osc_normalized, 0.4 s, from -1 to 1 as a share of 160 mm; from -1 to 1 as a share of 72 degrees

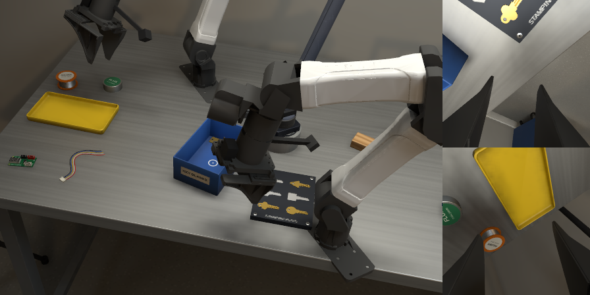R 339 -299 142, 48 -1 -88, 70 61 37, 75. L 193 195 93, 24 -9 -97, 23 97 -4, 48. Camera 589 763 796, -37 -66 -66, -89 45 5

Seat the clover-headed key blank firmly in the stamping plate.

[0.000, 0.000, 0.000, 0.000, 0.000, 0.000, -0.99, 0.506, 0.022, 0.245, -0.098, -0.139, 0.150, -0.98]
